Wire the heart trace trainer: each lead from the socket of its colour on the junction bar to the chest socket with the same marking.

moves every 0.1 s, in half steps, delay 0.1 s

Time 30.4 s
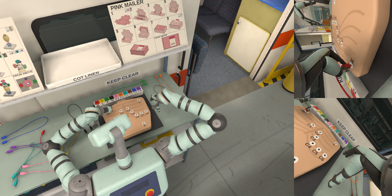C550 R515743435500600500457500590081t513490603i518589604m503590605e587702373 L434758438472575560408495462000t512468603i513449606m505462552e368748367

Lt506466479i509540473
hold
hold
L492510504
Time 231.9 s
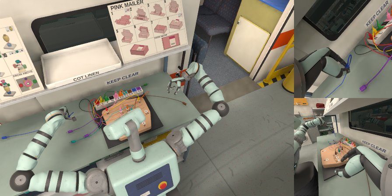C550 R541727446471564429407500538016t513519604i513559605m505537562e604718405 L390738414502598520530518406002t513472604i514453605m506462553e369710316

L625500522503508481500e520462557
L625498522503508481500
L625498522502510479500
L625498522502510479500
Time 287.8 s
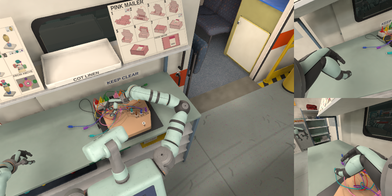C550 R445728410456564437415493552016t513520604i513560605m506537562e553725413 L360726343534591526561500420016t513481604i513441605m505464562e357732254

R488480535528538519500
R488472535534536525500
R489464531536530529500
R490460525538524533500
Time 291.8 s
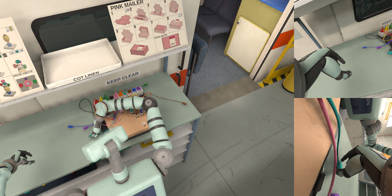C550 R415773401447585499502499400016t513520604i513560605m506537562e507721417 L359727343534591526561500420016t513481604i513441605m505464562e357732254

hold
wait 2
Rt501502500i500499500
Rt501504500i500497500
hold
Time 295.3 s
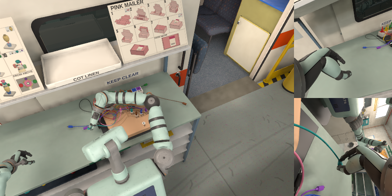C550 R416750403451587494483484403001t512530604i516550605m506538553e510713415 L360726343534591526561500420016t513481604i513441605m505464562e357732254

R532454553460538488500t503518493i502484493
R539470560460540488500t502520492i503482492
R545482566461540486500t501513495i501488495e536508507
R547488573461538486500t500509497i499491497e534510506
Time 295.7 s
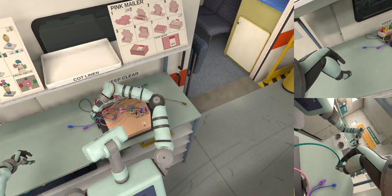C550 R423740414456588481454460421001t515530604i516550605m506538553e518713416 L359727343534591526561500420016t513481604i513441605m505464562e357732254

R550492577460538488500t502509497i497490496e529516507
R551498582460538488500i500491497
R554498585463538487500
R557500587463540487500t500510497
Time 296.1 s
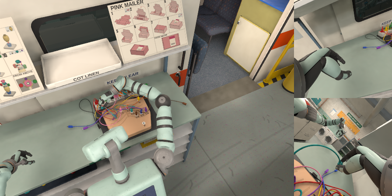C550 R433738431458584467430446453002t515530604i513551605m506538553e526716417 L359727343534591526561500420016t513481604i513441605m505464562e357733254

R556498586463540487500t500511496i501490496
R557500584461538486500
R553500582461538486500t500513495i502487495
R552502581463540487500t500515495i502485495
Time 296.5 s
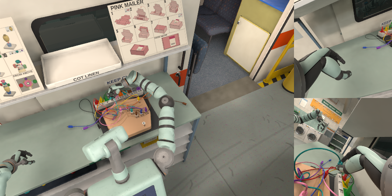C550 R446738452454576454415447497001t515530604i513551605m506538553e531720418 L360726343534591526561500420016t513481604i513441605m505464562e357733254

R551502575463540487500t500517493i503483493
R546504567461540486500t501519492i504481492
R542506562461540486500t501521491i504479491
R537506556463538487500
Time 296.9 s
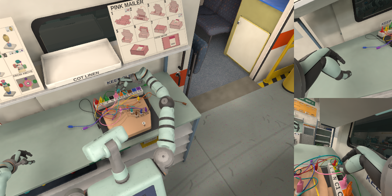C550 R456739467448568448415459533001t515531604i513550605m506538553e531722419 L360726343534591526561500420016t513481604i513441605m505464562e357733254

R532508546463538487500i503479490
R525510534461540486500
R521516526463538487500
R516536516471532490500
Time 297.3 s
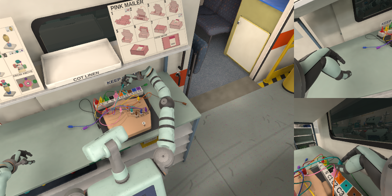C550 R463742479437557447428486568001t514531604i513550605m506538553e533722418 L360726343534591526561500420016t513481604i513441605m505464562e357733254

R508556506480524491500t501515494i503485494e514504500
R504548501489514495500t500509497i502491497
R501528498t500510497i502490497
R501514498498500499500t500509497i501491497
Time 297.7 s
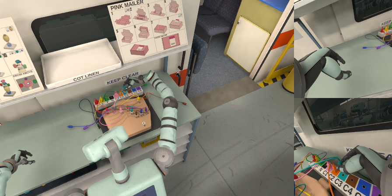C550 R464751481432553449439499579001t514530604i514550605m506538553e537722418 L360726343534591526560500420016t513481604i513441605m505464562e357732254

hold
R501496496i501490497
hold
hold
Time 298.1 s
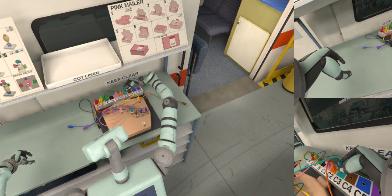C550 R464753481433553448439500579002t513530604i513551605m506538553e536724418 L360726343534591526561500420016t513481604i513441605m505464562e357732254

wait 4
R501496496
hold
hold
hold
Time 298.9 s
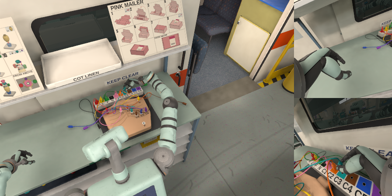C550 R464753481433553448439500579002t513530604i513551605m506538553e536723418 L360726343534591526561500420016t513481604i513441605m505464562e357732254

R499500494507500493500
R497504493512500486500
R499504494509500490500
R501506496
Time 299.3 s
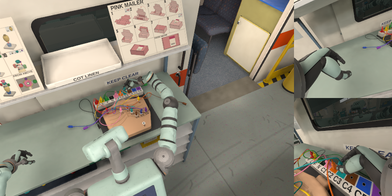C550 R463754480436560451439499579002t513530604i513551605m506538553e537721417 L360726343534591526561500420016t513481604i513441605m505464562e357732254

R502508497
R502506497
R501506498
R501506498
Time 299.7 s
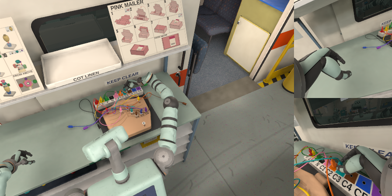C550 R463756480437560452439499579002t513530604i513551605m506538553e537722418 L360726343534591526561500420016t513481604i513441605m505464562e357732254

R502504497
Rt500511496i502488495
Rt500514495i502485494
Rt500516494i502484493
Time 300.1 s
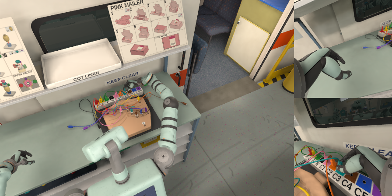C550 R463757480437560452439499579002t513530604i514550605m506538553e537722418 L360726343534591526561500420016t513481604i513441605m505464562e357732254

Rt501520492i503482492
R501500498t503530484i506472484
Rt505537477i508466477
Rt505537477
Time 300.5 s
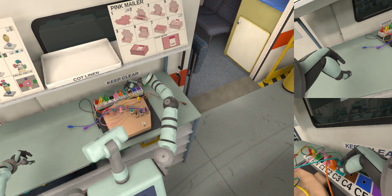C550 R463757480437560452439499579001t513530604i513549604m506538553e537722418 L360726343534591526561500420016t513481604i513441605m505464562e357732254

R501500498i508465477
R501502498
R501506498
R502508497
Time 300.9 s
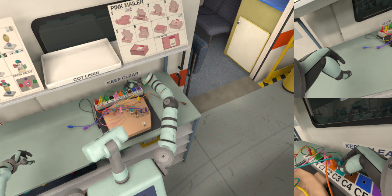C550 R463757480437560452439499579000t513531604i513550605m506538553e537723418 L360726343534591526561500420016t513481604i513441605m505464562e357732254

R502510497
R502512497
R504514498
hold
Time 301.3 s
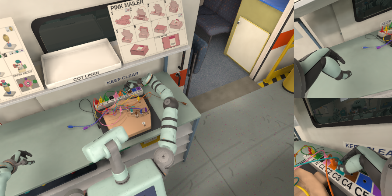C550 R463758480436560452439499579000t513532604i514550605m506538553e537723418 L360726343534591526561500420016t513481604i513441605m505464562e357732254

hold
R502506497
hold
hold
R504502498t502525488i505474487
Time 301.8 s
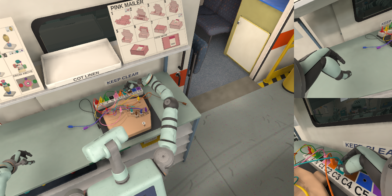C550 R463759480436560452439499579000t513532604i514550605m506538553e537723418 L360726343534591526561500420016t513481604i513441605m505464562e357732254

R504498498t500506498i501493498
Rt500499500i500501500
R502498497t500499500i500501500
R502496497t500499500i500502500
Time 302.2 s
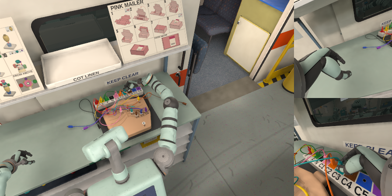C550 R463759480437560452439499579002t513530604i513552605m506538553e537723418 L360727343534591526561500420016t513481604i513441605m505464562e357732254

R504492498t500498500i500502500
R508476503t500491500i500506500m500499502
R514456507t500490500i500508500m500499506
R523424516502502501500i500506500m500498506
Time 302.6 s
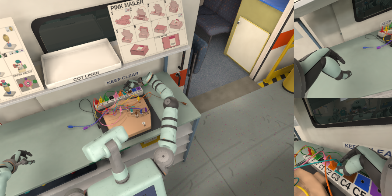C550 R464755481437560452439499579009t513525604i513556605m506537554e537722418 L360726343534591526561500420016t513481604i513441605m505464562e357732254

R529400522507506504500i499501500m500499506
R527410528519514511500m500500504
R523438535532522517500m500501503
R523468537538530518500m500500502
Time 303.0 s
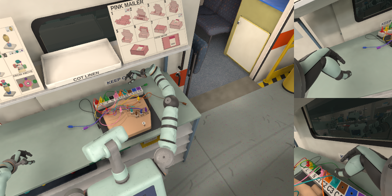C550 R469737487430561463445488583016t513519604i513559605m506536561e537718416 L360726343534591526561500420016t513481604i513441605m505464562e357732254

R526486537538536518500m500500501
R531492533532540517500
R539494531529544515500
R549496528525548510500
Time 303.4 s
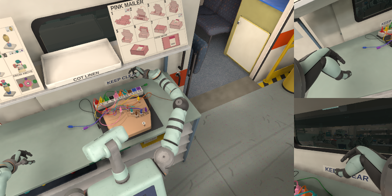C550 R475734497417556500472460587016t513519604i512559605m506536562e550718413 L360726343534591526561500420016t513481604i513441605m505464562e357732254

R557498526520550506500
R565502522515552503500
R571506519509554501500
R578508514504556498500
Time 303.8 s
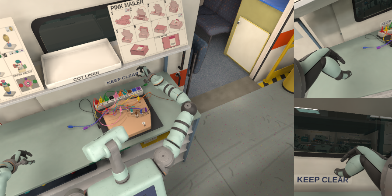C550 R488735504423551538508447585016t513519604i512559605m506536562e561721408 L360726343534591526561500420016t513481604i513441605m505464562e357732254

R579510508497554493500
R583510503491554489500
R584508497486552486500
R583504488480550484500
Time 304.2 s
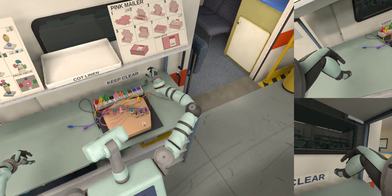C550 R506738506447556563538449577016t513519604i512559605m506536562e567719403 L360726343534591526561500420016t513481604i513441605m505464562e357732254

R580498482475546480500
R579494476470542477500
R574494468465538477500
R571494463464534475500
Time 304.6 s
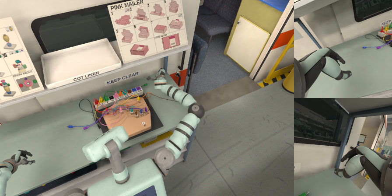C550 R525739502478575563556457571016t513519604i512559605m506536562e569716400 L360726343534591526561500420016t513481604i513441605m505464562e357732254

R567494461460530473500
R562496458459526472500
R557496454457522471500
R552500451455518470500
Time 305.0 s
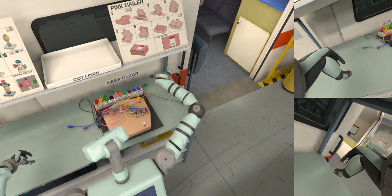C550 R540740492505592539563466570016t513519604i512559605m506536562e569714399 L360726343534591526561500420016t513481604i513441605m505464562e357732254

R548504450455514470500
R544510453454510471500
R541514453452506470500
R536522454454502469500
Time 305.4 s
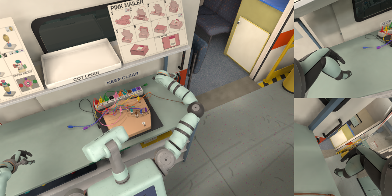C550 R551743481528596506563477574016t513519604i512559605m506536562e568712399 L360726343534591526561500420016t513481604i513441605m505464562e357732254

R533530455454498469500
R531542458452496470500
R527554460456494473500
R526564465464492475500e492506509
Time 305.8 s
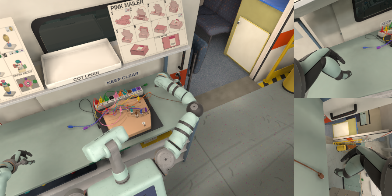C550 R558751470550583475557491582016t513519604i512559605m506536562e567713400 L360726343534591526561500420016t513481604i513441605m505464562e357732254

R523564470470494480500e493512510
R516546480481496489500e496514509
R511526488491498496500e497506505
R504510493
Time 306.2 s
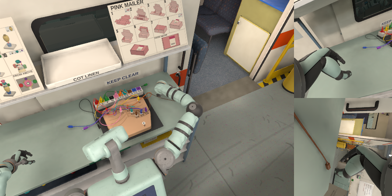C550 R563763465561570462553500585016t513519604i512559605m506536562e567715401 L360726343534591526561500420016t513481604i513441605m505464562e357733254

hold
R501496498
hold
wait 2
R510528492
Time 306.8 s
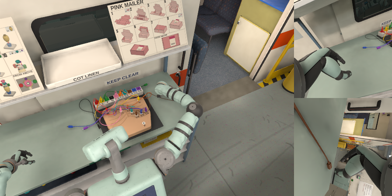C550 R563764464561570462553500585016t513519604i512559605m506536562e567716401 L360726343534591526561500420016t513481604i513441605m505464562e357733254

R521554487e512522501
R521548487e513522499
R514528490
R506512494
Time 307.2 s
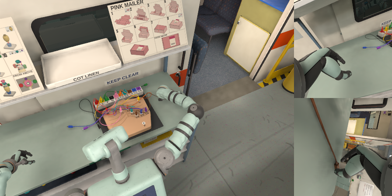C550 R567773462561570462553500585016t513519604i512559605m506536562e570719401 L360726343534591526561500420016t513481604i513441605m505464562e357733254

R502500497
Rt500501501
hold
Rt500502501i500497500
Rt500506500i500495500
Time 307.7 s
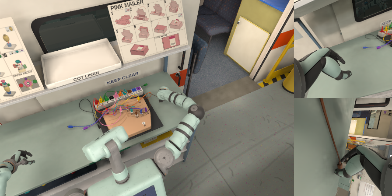C550 R567774462561570462553500585015t512520605i512559605m506536562e570720401 L360726343534591526561500420016t513481604i513441605m505464562e357732254

Rt501507500
Ri501494500
Rt501506500i501494500
Rt501506500i501494500
